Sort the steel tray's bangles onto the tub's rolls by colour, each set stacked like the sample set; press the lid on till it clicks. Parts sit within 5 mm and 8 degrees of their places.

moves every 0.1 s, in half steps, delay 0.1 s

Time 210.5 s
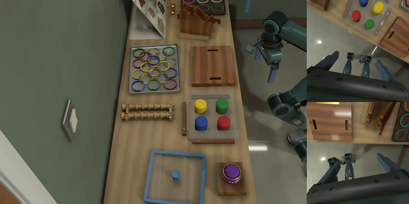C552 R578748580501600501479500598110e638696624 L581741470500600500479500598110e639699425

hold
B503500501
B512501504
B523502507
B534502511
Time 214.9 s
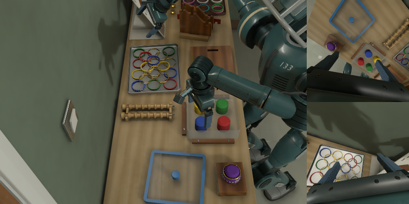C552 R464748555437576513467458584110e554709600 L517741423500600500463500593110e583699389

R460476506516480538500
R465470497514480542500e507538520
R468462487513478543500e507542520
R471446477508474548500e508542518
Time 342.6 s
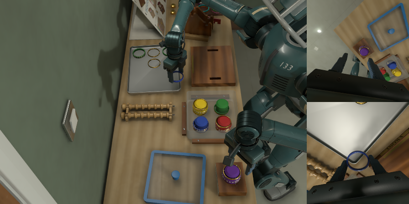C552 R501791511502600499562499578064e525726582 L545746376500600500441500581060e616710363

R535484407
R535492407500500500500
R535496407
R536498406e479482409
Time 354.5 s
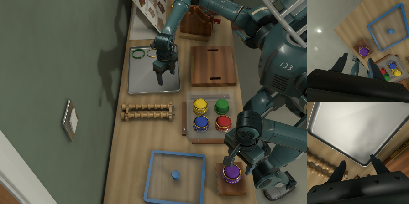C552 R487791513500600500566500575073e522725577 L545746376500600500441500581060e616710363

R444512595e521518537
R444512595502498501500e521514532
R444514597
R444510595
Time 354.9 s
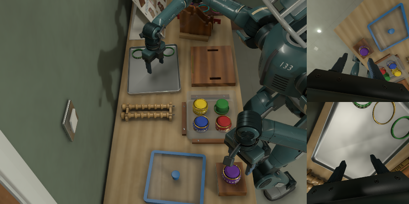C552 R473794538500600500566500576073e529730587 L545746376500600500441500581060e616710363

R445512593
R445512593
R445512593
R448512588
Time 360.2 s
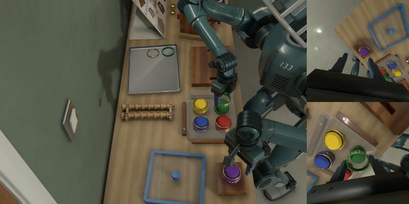C552 R547789475501600500569499572065e517711540 L545746376500600500441500581060e616710363

hold
hold
R499522502
R499546502
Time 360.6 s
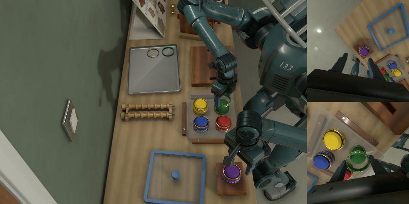C552 R547790475500600500569500572065e517711540 L545746376500600500441500581060e616711363

R500554500
R500548500
R500532500
R500514500499500502510
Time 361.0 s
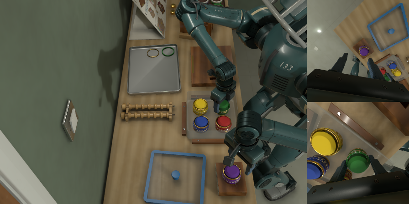C552 R547801475501600501569499572065e514717537 L545746376500600500441500581060e616710363

R500504500499500502507
R500502500500500500500
hold
R500500500
hold
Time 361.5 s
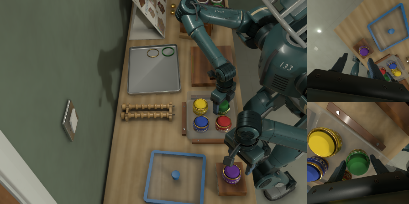C552 R547802475500600500569500572072e514718536 L545746376500600500441500581060e616710363

hold
R500474500
R498448504
R492428519
R481426535e517466564
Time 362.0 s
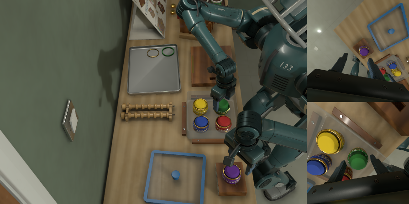C552 R547794476500600500569500572072e515715538 L545746376500600500441500581060e616710363

R465452560500502500500e517486589
R450484582500504500500e518510613
R447504592501504498500
R446506594502504501500
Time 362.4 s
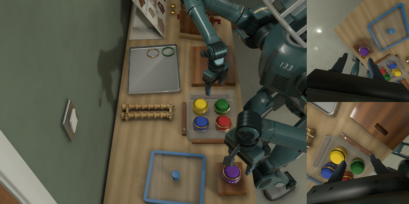C552 R538786490500600500570500571072e519712558 L545746376500600500441500581060e616710363

R445508593502504501500
R445512593
R445516593502504501500
R446516591502504501500e556546581
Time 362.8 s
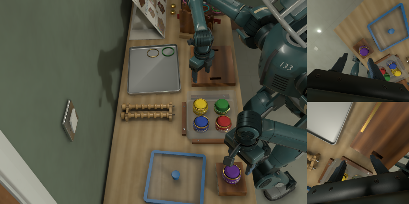C552 R526788511500600499572500569072e527722583 L545746376500600500441500581060e616710363

R445518593502504501500e561542572
R445516593502504501500
R446516591
R446518591502504501500
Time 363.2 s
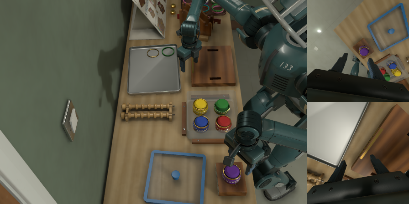C552 R513792533500600499574500567072e544736602 L545746376500600500441500581060e616710363

R445518593
R445516596502504501500
R445516593
R445516593502504501500
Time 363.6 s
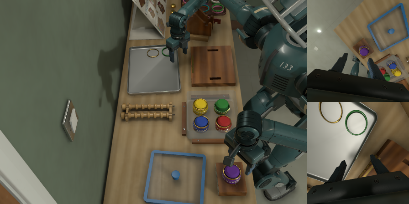C552 R503795551500600499576500565072e552742607 L545746376500600500441500581060e616710363

R449516584
R459512571502502501500
R471508548
R485504524502502501500
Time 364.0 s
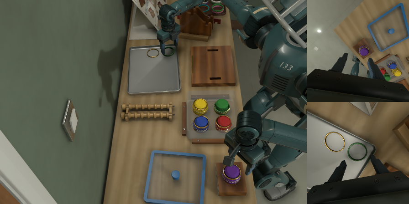C552 R493798568500600499577500564072e556745609 L545746376500600500441500581060e616710363

R492500510
R495500504
hold
hold
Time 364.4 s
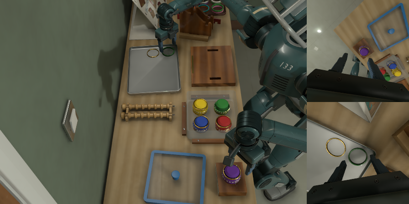C552 R491798570500600500577500563072e556745609 L545746376500600500441500581060e616710363

hold
R500512500497500496500
R500524500496500495500
R498530499
R500528500
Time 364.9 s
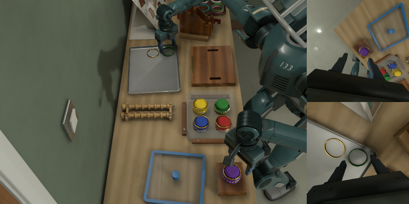C552 R491801570502600498577500563072e555745609 L545746376500600500441500581060e616710363

R500520500
R500510500
hold
hold
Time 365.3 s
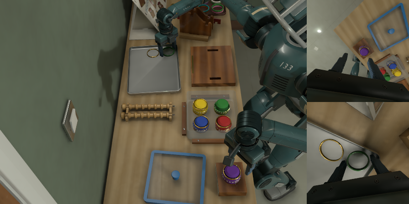C552 R491805570502600498577500563072e555745609 L545746376500600500441500581060e616710363

R500500500498500499487
hold
R500500500500500500500
hold
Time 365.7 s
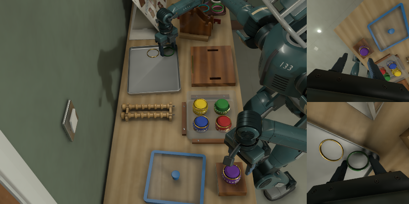C552 R491805570503600497577500563064e555745609 L545746376500600500441500581060e616710363

R501496498
R505478491
R512458477
R532460447
